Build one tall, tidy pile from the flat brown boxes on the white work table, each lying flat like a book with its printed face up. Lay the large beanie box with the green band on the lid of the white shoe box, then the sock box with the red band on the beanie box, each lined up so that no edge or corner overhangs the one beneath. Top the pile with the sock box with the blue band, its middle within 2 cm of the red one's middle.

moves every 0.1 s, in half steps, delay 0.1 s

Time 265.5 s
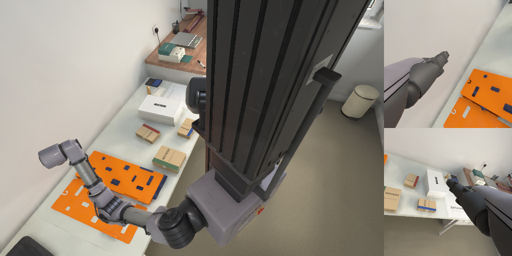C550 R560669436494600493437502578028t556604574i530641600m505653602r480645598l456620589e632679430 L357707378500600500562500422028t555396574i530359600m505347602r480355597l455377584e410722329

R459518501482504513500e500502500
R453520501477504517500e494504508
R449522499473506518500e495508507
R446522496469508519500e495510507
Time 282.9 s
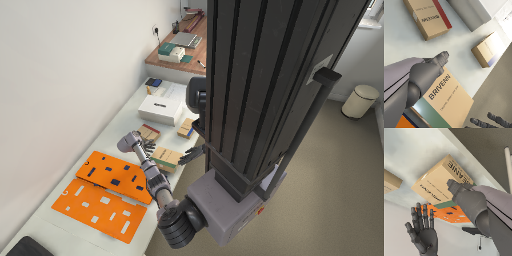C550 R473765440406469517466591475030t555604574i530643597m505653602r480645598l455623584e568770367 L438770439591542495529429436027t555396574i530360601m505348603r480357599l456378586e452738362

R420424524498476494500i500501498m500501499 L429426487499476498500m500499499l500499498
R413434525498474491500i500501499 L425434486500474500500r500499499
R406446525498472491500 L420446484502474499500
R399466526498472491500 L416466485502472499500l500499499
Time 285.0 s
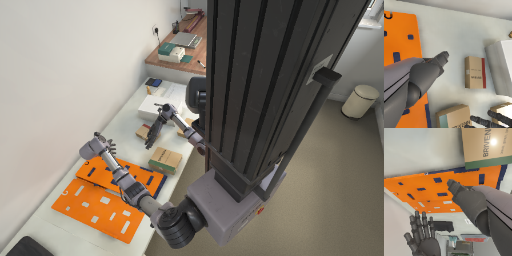C550 R415744451408486463501593464029t555604574i530641600m505653602r480645598l455623584e513732415 L392749433580542543558428462028t555396574i530360601m505347602r480355598l456377585e429732350

R574502479501520507500 L572502523489528502500
R588502474501522510500 L584508528486534502500
R594502472501522510500 L593522531486538502500
R596500470501524510500 L595540531486538502500
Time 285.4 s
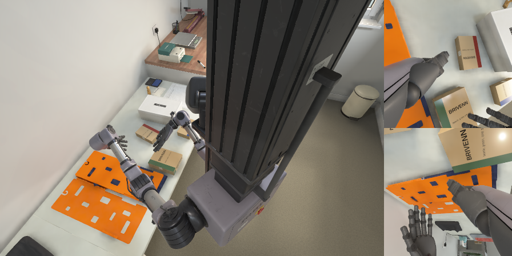C550 R432744447404482477490593466029t555604574i530641600m505653602r480645598l455623584e524750402 L408750437587545520549425456028t555396574i530360601m505347602r480355598l456377585e435729358

R594502472501524510500 L590560528486536502500
R594508472501524510500 L584570528486534502500
R593524473501524510500 L566562522490526501500
R596544470502524511500 L547548518493518501500
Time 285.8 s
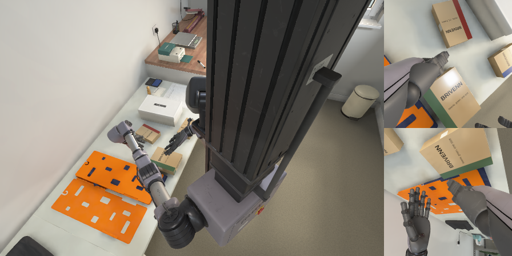C550 R453745442403475496478592469029t555604574i530641600m505653602r480645598l455623584e540764386 L428763443588546491537420452028t555396574i530360601m505347602r480355598l456377585e444722369

R592562472501522510500 L524530506496510501500
R586572474502522509500 L508512503
R570568480501518507500 L501504502
R551554485500514506500
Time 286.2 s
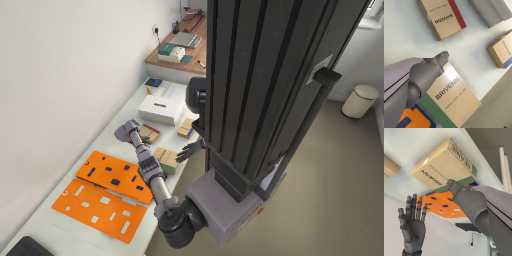C550 R473759437406469512467591475029t555604574i530641600m505653602r480645598l455623584e564770369 L432769444588546484534419452028t555396574i530360601m505347602r480355598l456377585e446715373

R529530494
R513514497501502502500
hold
hold
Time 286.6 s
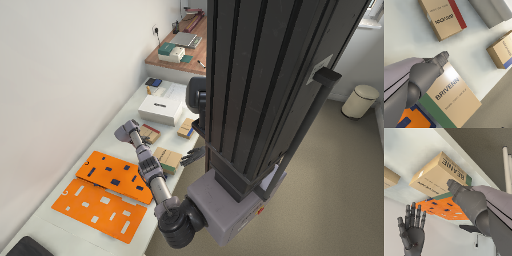C550 R478765436407467516464590477029t555604574i530641600m505653602r480645598l455623584e576770363 L432769444587546485534419452028t555396574i530360601m505347602r480355598l456377585e446715373

hold
R498502501 L500504500
R497508503500502500500 L503508500
R494520502 L506520500
R491534502 L509534498500502503500
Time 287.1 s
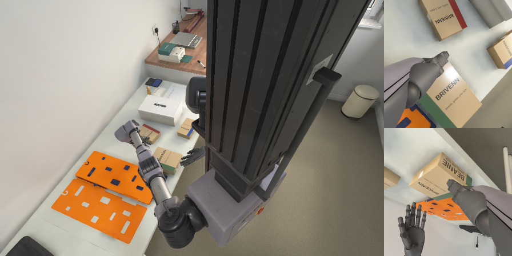C550 R478765436407467517464590477029t555604574i530641600m505653602r480645598l455623584e575770363 L432770444587546485534419452028t555396574i530359601m505347602r480355598l456377585e446715373

R490544503 L511544498
R490550506 L513550497500500500500
R488546505 L512546495
R488538505 L510536494
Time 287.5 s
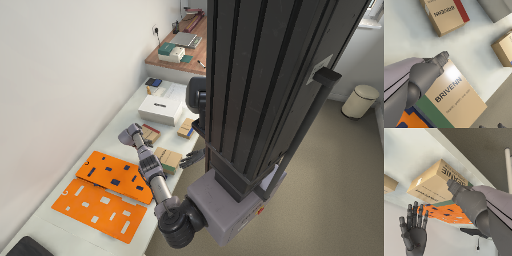C550 R476774437407467517463590477029t555604574i530641600m505653602r480645598l455623584e574770363 L435779443587547484534419452028t555396574i530359600m505347602r480355598l456377585e446713374

R488524505 L513524497e515536490
R488510505 L513512497e521558485
R491502505 L512502495
R493500504 L507500496
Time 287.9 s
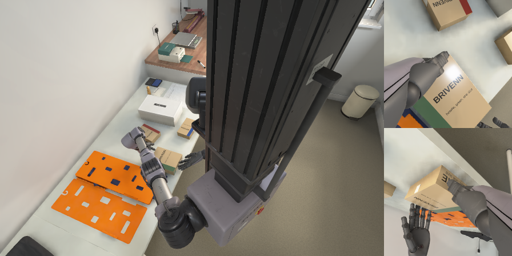C550 R473780438407467517463590477029t555604574i530641600m505653602r480645598l455623584e572770364 L437784442587547484535419452028t555396574i530359600m505347602r480355598l456377585e449719373

hold
R497500500498500501500 Ll500501500
Ri500502497
Ri500502496 Lm500501502
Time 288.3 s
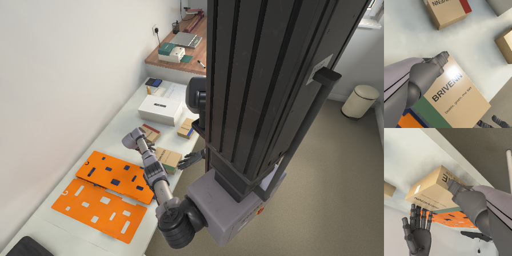C550 R472780438407467517464590476029t555604574i530642599m505653602r480645598l455623584e571770365 L438784442587547484535420452029t555396574i530359600m505346601r480354596l456377585e450723372

R497498500i500502496 L504498499
R497490500i500502496 L504492499r500501502
R497478500i500502495 L502482499m500501500
R493452504 L497454500500498497500m500501501r500501501l500499498
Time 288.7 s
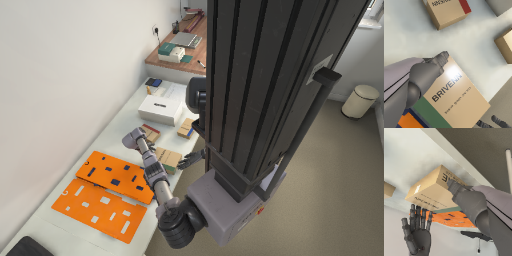C550 R472779438407468517464590476030t555604574i530643598m505654602r480645598l455623584e570770365 L438783442587547484535420452029t555396574i530359600m505345601r480354597l456379587e451724371

R484428506500496500500i500499498 L489428499499496498500m500501500r500502502
R465416514500490497500i500500499 L469416495500490500500m500501501r500499498
R446416520499484496500i500499503 L449416493502484499500r500498497
R430416523498480494500 L437420491500480497500
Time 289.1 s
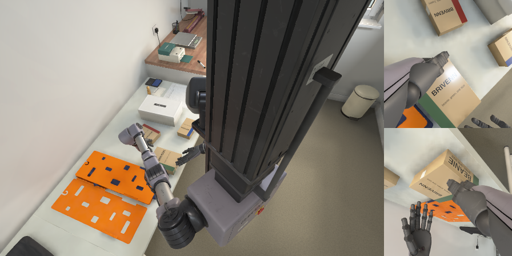C550 R469766439406469514466591475030t555604574i530643594m505654602r480645598l455623584e564770368 L435770442587547488537420453028t555396574i530359600m505347602r480358601l456380588e451727370

R423424527498476494500i500498503 L428424490499478498500
R418432528498474491500i500500501 L426432490500476500500
R414444529498474491500 L426444490500474500500
R406462528499474490500 L420462490500472500500
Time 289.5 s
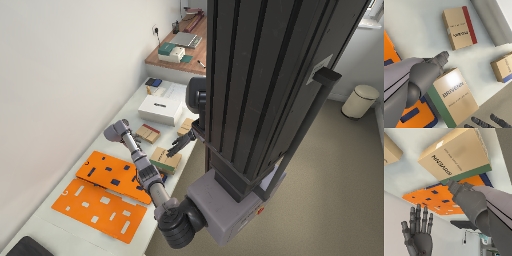C550 R452749444403474498476592468030t555604574i530643597m505654602r480645598l455623584e544766385 L421754440588547503544420460028t555396574i530359600m505347602r480358602l456380588e443724367

R398480529499472490500 L414480489500472500500
R397492528499470490500 L415492486500472500500
R399498526499472490500i500500499 L419498488502472499500
R406500523502476490500 L426500490500472500500
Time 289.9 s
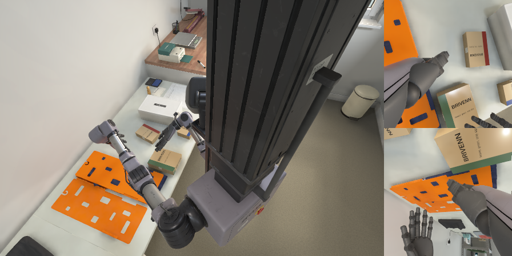C550 R430744449405480477490593464030t555604574i530643597m505654602r480645598l455623584e525751403 L403748438586547521552420470028t555396574i530359600m505347602r480358602l456380588e433718364

R424500515501480492500i500500499 L440500491500478500500
R455502509500488494500 L465502496500488500500
R481502506502496496500 L485500497500494500500
L497500500
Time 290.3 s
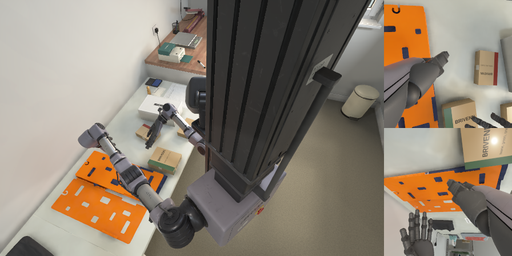C550 R414744452409485462500593464030t555604574i530643597m505654602r480645598l455623584e512731416 L389748437581547535555419479028t555396574i530359600m505347602r480358602l456380588e427713361

hold
R500502500
hold
hold
R504500499 L506502500500502500500
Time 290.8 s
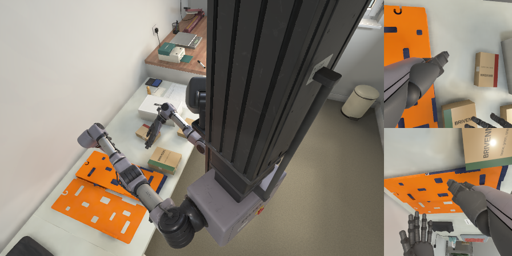C550 R413744452409487461502593464030t555604574i530643596m505654602r480645598l455623584e512730416 L389748437581547536556420479028t555396574i530359600m505347602r480358602l456380588e427713361

R510500497500502503500 L513500502500504500500
R529502491500508503500 L529500506500512500500
R551502485501514504500 L549502511500520500500
R571502478501518507500 L570504514500528500500
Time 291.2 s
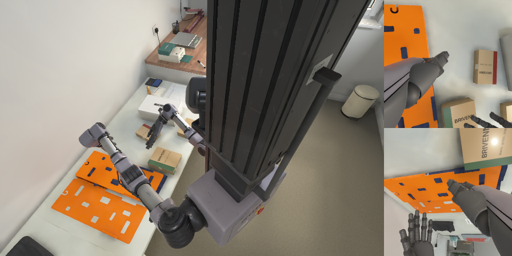C550 R416744451408486464500593464030t555604574i530643596m505654602r480645598l455623584e514735413 L392748438582547532555420477028t555396574i530359600m505347602r480358602l456380588e428714362

R586502474499522508500 L587510518500534500500
R592502472501522510500 L594528520500536500500i500500499
R592502472501522510500 L591546520499536498500l499498497
R593502473501522510500 L591562520499536498500
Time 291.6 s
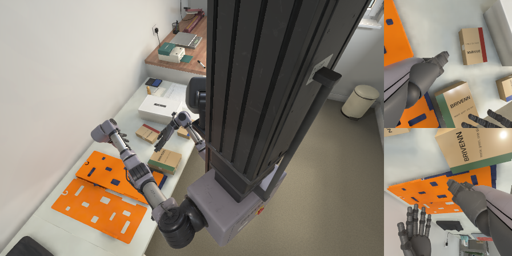C550 R434744447404481479489593465030t555604574i530643596m505654602r480645598l455623584e527754399 L409751440588547512548420465028t555396574i530359600m505347602r480358602l456380588e436717366

R591506474501522510500 L585570519500532500500i501496495
R591520474502524511500 L570564514500526500500
R592538472502524511500 L549550511501518502500
R589556471501522510500 L526530506501510502500
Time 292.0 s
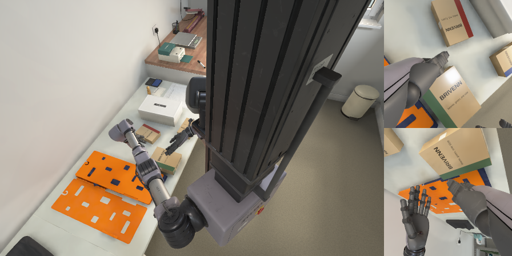C550 R454746442403474497477592469030t555604574i530643596m505654602r480645598l455623584e544766384 L428765443588546490537419455028t555396574i530360601m505347602r480358602l456380588e444716372

R586570474502520509500 L511514504
R571568478501518507500 L503504500
R554558483500514506500 L500502500498500501500
R533538490501510504500
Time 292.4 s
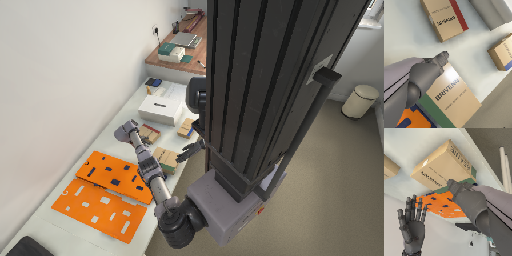C550 R472759437406468511466591474030t555604574i530643596m505654602r480645598l455623584e568770368 L431769444588546486535419452028t555396574i530360601m505347602r480358602l456380588e446715373

R517520496
hold
R500502500
hold
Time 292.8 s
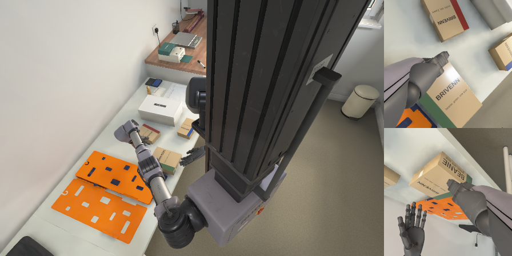C550 R477765436407466515464590476030t555604574i530643596m505654602r480645598l455623584e575770364 L431769444587547486536419453028t555396574i530360601m505347602r480358601l456380588e446714373

hold
R500504500 L501502502
R500508500498502501500 L503508500502502499500
R497520503 L506518500
R495532504 L509532498
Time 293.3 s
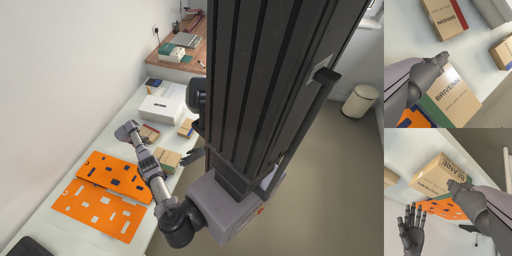C550 R477766436407466516463590476030t555604574i530643596m505654602r480645598l455623584e575770364 L432770444587546485535419452028t555396574i530360601m505347602r480358601l456380588e445713374

R491544505 L513544497e500488506
R488550505 L515550493e500492503
R487544503 L512544492e501496502
R488536505 L510536494e503504500
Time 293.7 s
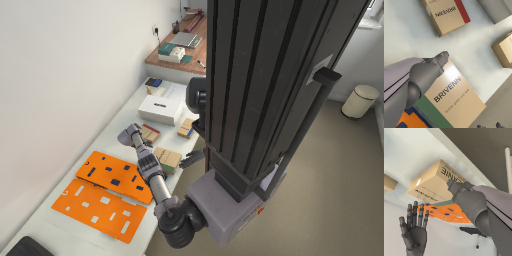C550 R475775437407466516463590476030t555604574i530643596m505654602r480645598l455623584e574770364 L434778443588546485534419452028t555396574i530359601m505347602r480358601l456379588e445711374

R488522505 L511522498e512532492
R487510506 L511510498
R490502503 L510504497
R494500502i500499501 L509502498
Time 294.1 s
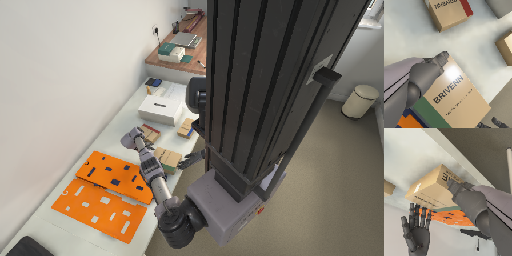C550 R472780438407466516463590476030t555604574i530643596m505654602r480645598l455623584e571770365 L437784442587547485535419452028t555396574i530359600m505347602r480358601l456379587e448718373

Lr500498497l500499498
R497500503i500499502 Ll500499498
Rm500499501 Lr500498497
Lr500498497l500498497
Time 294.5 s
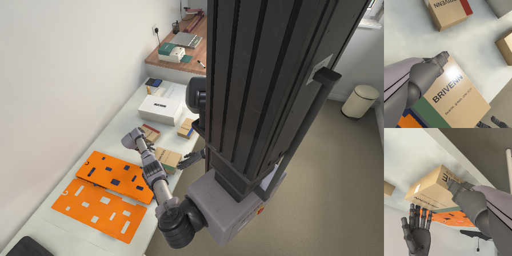C550 R472780439407467516464590476030t555604574i530643597m505654601r480645598l455623584e570770366 L437784442587547485535420452028t555396574i530359600m505347602r480356599l456379587e449721372

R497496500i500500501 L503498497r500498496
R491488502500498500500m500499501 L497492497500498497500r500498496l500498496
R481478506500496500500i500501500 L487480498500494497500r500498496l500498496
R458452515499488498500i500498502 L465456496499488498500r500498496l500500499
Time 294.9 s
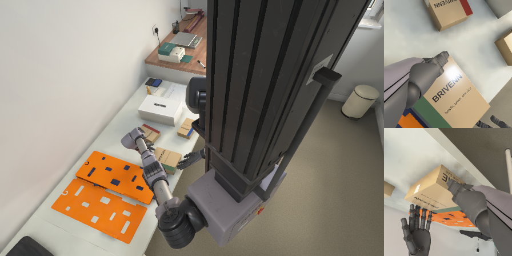C550 R471780439407468516465590475030t555604574i530644596m505654601r480645598l455623584e570770366 L437783442587547486535420452028t555396574i530359600m505347602r480356598l456379587e449723371

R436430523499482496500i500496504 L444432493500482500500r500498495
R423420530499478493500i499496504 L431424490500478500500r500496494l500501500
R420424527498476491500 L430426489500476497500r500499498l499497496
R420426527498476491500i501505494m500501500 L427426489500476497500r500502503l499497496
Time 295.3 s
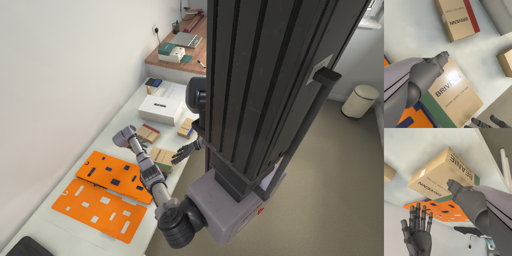C550 R459767442404471504471591470027t555604574i530638603m505653602r480645598l455623584e556769376 L426771441588547497541420457028t555396574i530359600m505347602r480353595l457381590e446726368

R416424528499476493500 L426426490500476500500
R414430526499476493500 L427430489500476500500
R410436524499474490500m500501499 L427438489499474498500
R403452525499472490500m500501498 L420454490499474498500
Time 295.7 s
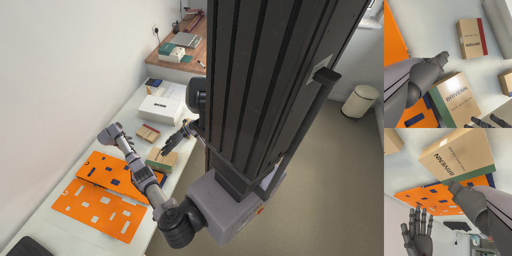C550 R441751447404477487483592465028t555604574i530640601m505654602r480645598l455623584e535760394 L411755439587547514548420465028t555396574i530359600m505347602r480355597l456381589e438722365

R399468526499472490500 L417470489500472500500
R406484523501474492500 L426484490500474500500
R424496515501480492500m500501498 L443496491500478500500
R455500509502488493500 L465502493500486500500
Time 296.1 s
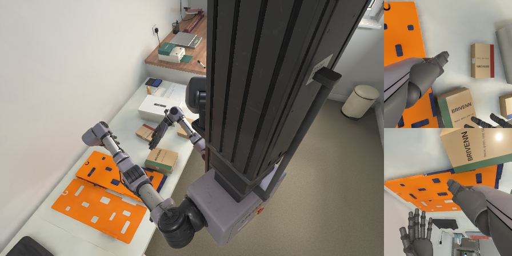C550 R420744451407483467497593463028t555604574i530640601m505652604r480645598l455623584e517740411 L393748437583546531554419476028t555396574i530359600m505347602r480355598l456380589e429715362

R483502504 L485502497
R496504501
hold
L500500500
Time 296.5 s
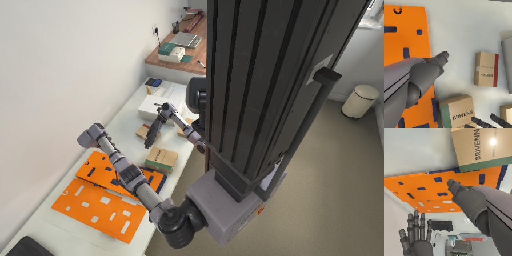C550 R414744452409486461501593464027t555604574i530640601m505651605r480645598l455623584e512730416 L389748437581546536555419479028t555396574i530359600m505347602r480355598l456380589e427712361

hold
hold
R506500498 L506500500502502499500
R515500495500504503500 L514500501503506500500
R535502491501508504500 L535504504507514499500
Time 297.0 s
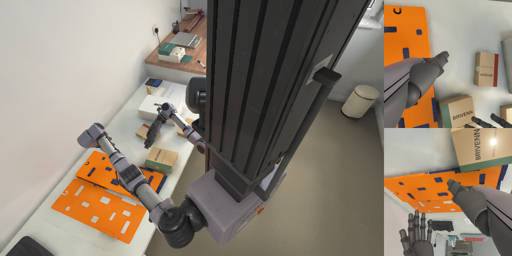C550 R414744452409486462501593464027t555604574i530640601m505651605r480645598l455623584e512731416 L389748437581546535555419478028t555396574i530359600m505347602r480355598l456380588e427713361

R556504486500514506500 L557510509510524499500
R578504480501520507500 L580528510514532498500
R593502476501522510500 L591546511517538498500
R598502473501524510500 L596566510518540500500
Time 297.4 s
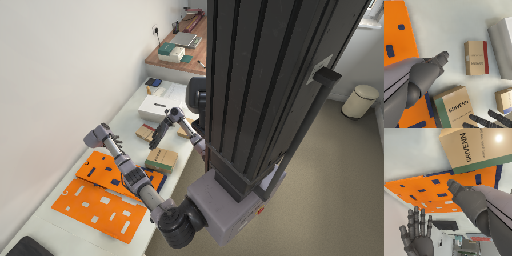C550 R425744450406483471494593465027t555604574i530640601m505651605r480645598l455623584e521746406 L401750438586544525550421464028t555396574i530359600m505347602r480355598l456380588e432721361

R597506475501524510500 L588574514518536500500
R594518475500522513500 L572570510514530498500i500500499
R597534475500524513500 L553556507510522499500
R597556475502524511500 L531532505506512500500
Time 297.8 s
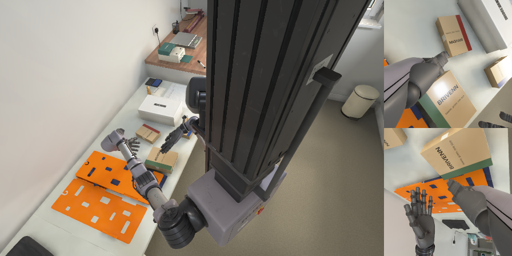C550 R447745445404476489481592467027t555604574i530641601m505651605r480645598l455623584e538762391 L420765440591541505536427442028t555396574i530359601m505347602r480355598l456380588e440729362

R593572476502522511500 L514516501i501496495
R580574479501520510500 L503506500500502500500
R564564482501516507500
R539542490501510504500i500499500
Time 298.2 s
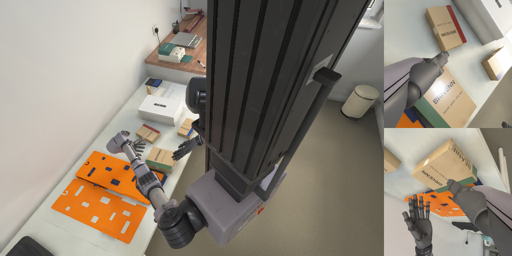C550 R466759441405469505468591472027t555604574i530641600m505651605r480645598l455623584e563770376 L424770440591541501533429438028t555396574i530360601m505347602r480355598l456380588e442730363

R517522496500504503500
Ri500503496
hold
hold
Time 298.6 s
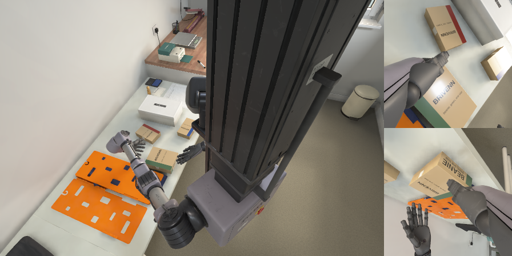C550 R472765439406466510465590474026t555604574i530638603m505651605r480645598l455623584e571770371 L424770440591541501533429438028t555396574i530360601m505347602r480355598l456380588e442730363

R498504501 L502502499
R498508501 L502506499
R496518501499502498500 L504520499
R493532504 L509534498
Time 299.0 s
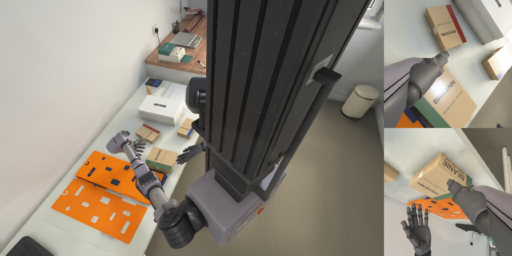C550 R472766440406466510465590474027t555604574i530640601m505651605r480645598l455623584e571770371 L424771440591541501533429438028t555396574i530360601m505347602r480355598l456380588e442730363

R490544503 L512544495
R490548503 L515548495
R487546503 L513544497
R487536503 L512536495
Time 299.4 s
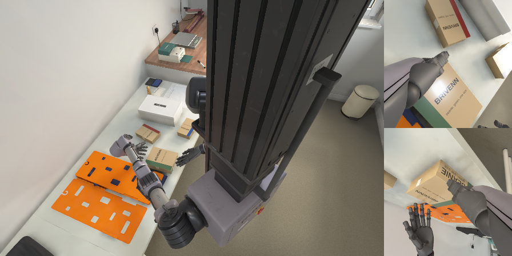C550 R470775440406467510465590474027t555604574i530640601m505651605r480645598l455623584e569770371 L427779440591541501532429438028t555396574i530360601m505347602r480355598l456380588e444732362

R485522505 L512524495
R488510505 L515510495
R490502503 L510502497l500500499
R493500504i500503496m500502497 L509502498l500499499
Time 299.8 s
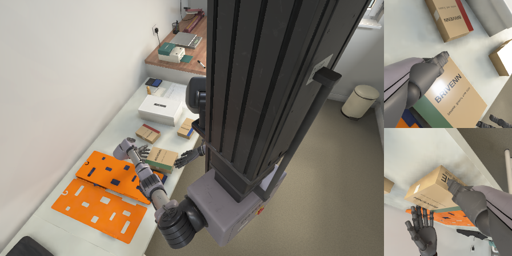C550 R467780441406467510465590474027t555604574i530640601m505651605r480645598l455623584e566770372 L429785439591541501533429438028t555396574i530360601m505347602r480355598l456379587e446735361

Ri500503495m500503497 Ll500499499
Ri500503495m500503496 Ll500499498
Ri500503495
Ri500503495m500502496 Ll500500499
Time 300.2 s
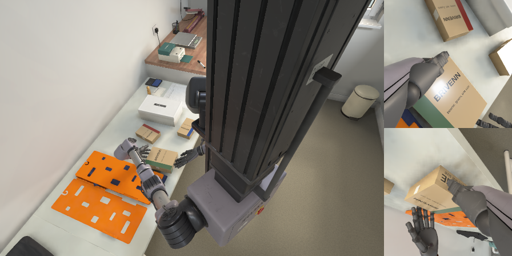C550 R466780442406468510466590474028t555604574i530641600m505652604r480645598l455623584e565770372 L430785439591542501534429438028t555396574i530359601m505346601r480355597l456377585e447736360

Ri500503494m500503496
R497492500m500503495 L503494500l500499498
R497482500i500501497m500502496 L502482499
R493458501i500500501m500502495 L499458498499500498500l500499497
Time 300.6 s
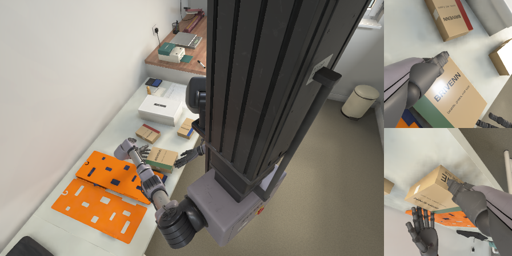C550 R466780442406468510466590474030t555604574i530644595m505653602r480645598l455623584e565770372 L430785438591542501533429438028t555396574i530359601m505346601r480355597l456378586e447736360

R487434503500498500500i500498504 L493436498499498498500l500499497
R471420509499492498500i500499502m500502495 L478424495500492500500l500498496
R453418516499486496500i500499501m500499500 L462420493500486500500
R439422521499482496500m500499502 L448422492500482497500l500498497
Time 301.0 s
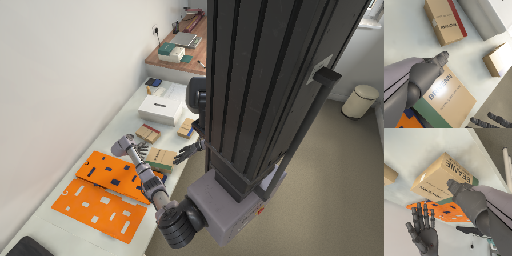C550 R463767442405469508468591472031t555604574i530643597m505656597r480645598l455623584e560770374 L428772438591542503535429439028t555396574i530359600m505347602r480355597l456379586e447738359

R432428522498480494500m500499503 L441428490500480497500l500499499
R426434521498478491500m500499503 L439434487500480500500
R423440521499478490500m500498503 L440440488500478500500
R415452523499476490500 L434454488500476500500l500498498
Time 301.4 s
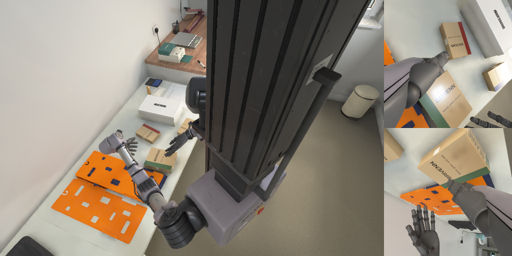C550 R448751446404474494477592467030t555604574i530643597m505655600r480645598l455623584e542764389 L416756436589542517544429445028t555396574i530359600m505347602r480355597l456378586e440736356

R409468523499474490500 L430470486500474500500
R403482522499472490500 L427484486502474499500
R406494520501474489500 L430494489502474499500
R416498516502478490500 L440500488500476500500
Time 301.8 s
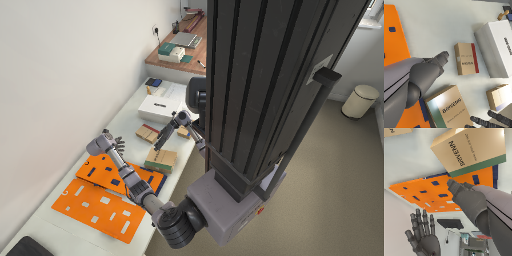C550 R428744450405481474491593463030t555604574i530643597m505653602r480645598l455623584e524749405 L401749434584541534553429454028t555396574i530359600m505347602r480355597l456377585e433733352

R432500513501482492500 L451500492500482500500
R461502507500490494500 L472500495500490500500
R484502503 L487502498500494500500
R497504500
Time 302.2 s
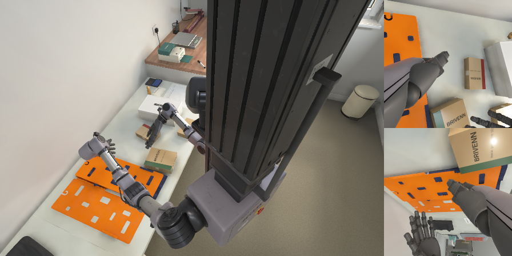C550 R414743452409486461501593464030t555604574i530643597m505653602r480645598l455623584e512730416 L390748433579541545559429462028t555396574i530359600m505347602r480355597l456377585e429732349

hold
R498502501
hold
hold
